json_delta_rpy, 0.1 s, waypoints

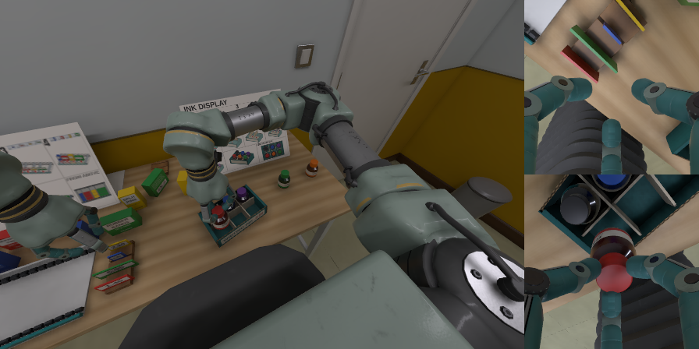R 383 -25 990, 0 0 -100, -87 -50 0, 25, tips 0 -19 146, 19 11 147, -18 10 146. L 402 256 1009, 0 0 -100, 96 -26 0, 39, tips 0 28 146, 24 -14 147, -24 -14 147. Base. Head -25 47. Camera 98 -31 1408, 62 -29 -73, -42 -91 0

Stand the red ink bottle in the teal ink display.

{"right": {"position": {"x": -0.4, "y": -0.8, "z": -20.2}, "rotation": {"roll": 0.0, "pitch": 0.1, "yaw": -0.4}, "grip": 0.08, "thumb": {"thumb_x": 0.0, "thumb_y": 15.4, "thumb_z": -7.6}, "index": {"index_x": -21.3, "index_y": -12.6, "index_z": -12.0}, "middle": {"middle_x": 19.6, "middle_y": -9.9, "middle_z": -10.7}}, "left": {"position": {"x": 0.1, "y": -1.3, "z": 0.3}, "grip": 0.27, "thumb": {"thumb_x": 0.0, "thumb_y": -0.8, "thumb_z": 0.0}, "index": {"index_x": -0.8, "index_y": 0.3, "index_z": -0.1}, "middle": {"middle_x": 0.3, "middle_y": -0.5, "middle_z": -0.1}}, "base": {"forward": 0.3, "left": -0.7, "turn_left": 0.0}, "head": {"pan": 0.1, "tilt": 0.0}}
